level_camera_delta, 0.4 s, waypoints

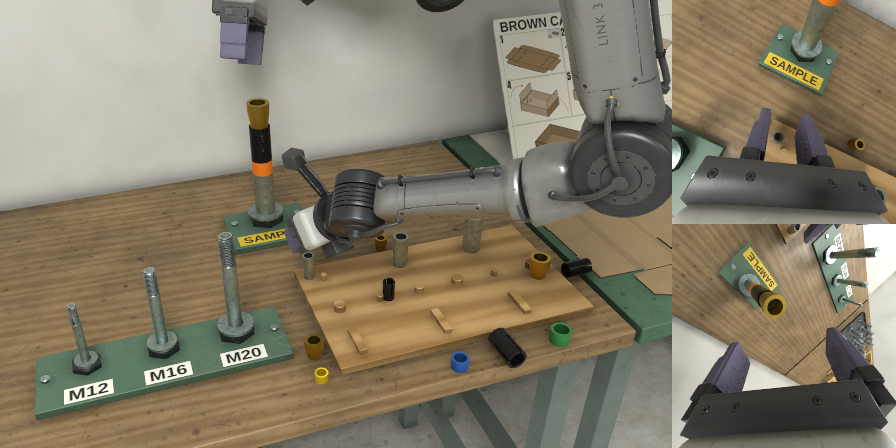R -149 371 1057, -9 91 -41, -11 -41 -90, 94. L -50 586 872, -44 67 60, 81 0 59, 33. Base. Camera 672, 0 55 84, 100 1 0

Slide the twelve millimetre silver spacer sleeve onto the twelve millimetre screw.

R500500500 L500537498 B500500500
